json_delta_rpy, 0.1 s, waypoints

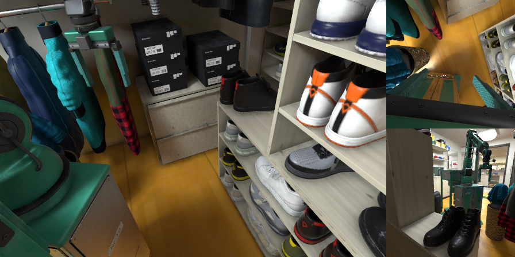R 619 -101 878, 1 0 -100, -3 -100 0, 128. Camera 30 -506 1166, 76 17 -62, 15 -99 -9

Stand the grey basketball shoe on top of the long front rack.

{"arm": {"position": {"x": 2.3, "y": -52.7, "z": -23.1}, "rotation": {"roll": -0.1, "pitch": -4.3, "yaw": -10.0}}}
